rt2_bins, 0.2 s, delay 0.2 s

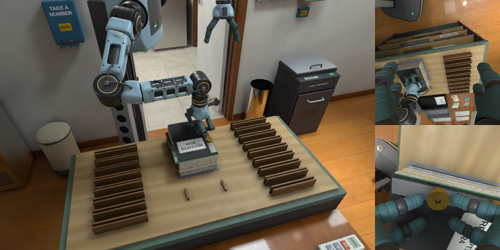R 363 -363 103, 0 0 -100, 63 -78 0, 32, tips 19 -24 110, 19 24 109, -19 23 109, -19 -23 109. L 418 -71 372, 5 -22 -97, 97 23 0, 112, tips 19 66 131, 19 -66 131, -19 -66 131, -19 66 131. Base. Camera 449 -1105 768, -14 75 -65, 99 16 -2

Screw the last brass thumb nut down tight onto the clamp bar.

0 134 128 128 127 128 217 183 128 128 128 128 128 128 128 128 128 128 128 128 128 128 128 128 128 128 0 128 128 128 128 128 128 128 128 128 128 128 128 128 128 128
